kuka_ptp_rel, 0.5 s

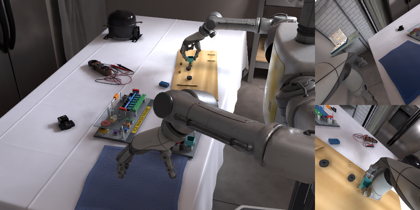R joints -26 73 21 96 83 -51 -12, 420 -727 58, 0 0 -100, 100 3 0, 25, tips 15 30 134, 25 72 135, 6 71 135, -11 44 64. L joints 65 110 -59 131 -99 55 -131, 453 357 257, 0 0 -100, -100 0 0, 104, tips 9 10 133, 25 -112 135, 6 -113 135, -11 -113 131. Torso joints 659. Base. Camera 327 1006 875, 13 -83 -54, -99 -15 -1

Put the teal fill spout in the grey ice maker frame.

R: PTP_REL {A1 -0.70, A2 4.62, A3 3.72, A4 4.03, A5 1.25, A6 -4.61, A7 8.20}
R: GRIP(10.6)
R: SET_ring({ring_x 0.0, ring_y 0.2, ring_z -1.8})
L: PTP_REL {A1 -0.01, A2 -0.06, A3 -0.02, A4 -0.07, A5 -0.01, A6 0.00, A7 -0.03}
